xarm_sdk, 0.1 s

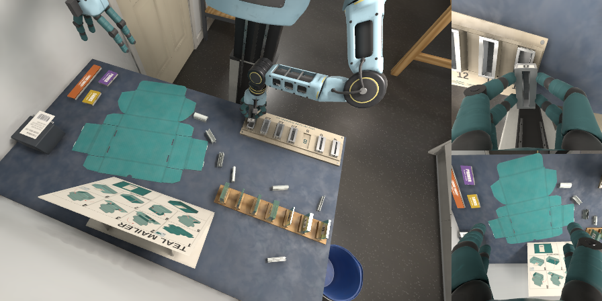R 333 -341 410, 0 0 -100, 0 100 0, 112, tips 19 -66 131, 19 66 131, -19 66 131, -19 -66 131. L 184 81 77, 1 -1 -100, 24 -97 1, 24, tips 19 19 131, 19 -21 131, -19 -21 131, -19 19 131. Base. Camera 736 155 830, -41 -14 -90, -35 94 2
right.set_servo_cartesian([332.9, -341.2, 409.7, 179.8, -0.1, 180.0])
right.set_gripper_position(850)
right.move_thumb(18.6, -65.9, 131.1)
right.move_index(18.6, 65.8, 131.2)
right.move_middle(-18.6, 65.7, 131.2)
right.move_ring(-18.6, -65.7, 131.2)
left.set_servo_cartesian([183.6, 80.6, 77.2, 179.5, -0.2, 13.8])
left.set_gripper_position(180)
left.move_thumb(18.7, 18.8, 130.6)
left.move_index(18.6, -21.1, 130.7)
left.move_middle(-18.6, -20.8, 130.7)
left.move_ring(-18.6, 19.2, 130.8)
base.move(0.0, 0.0, 0.0)

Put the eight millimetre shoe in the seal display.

right.set_servo_cartesian([332.9, -341.0, 409.8, 180.0, -0.1, 180.0])
right.move_index(18.6, 65.7, 131.2)
left.set_servo_cartesian([187.5, 148.4, 77.0, 180.2, 0.1, 9.3])
left.set_gripper_position(68)
left.move_thumb(18.7, -0.2, 123.1)
left.move_index(18.6, 7.4, 117.0)
left.move_middle(-18.6, 6.7, 117.9)
left.move_ring(-18.6, -8.6, 118.1)
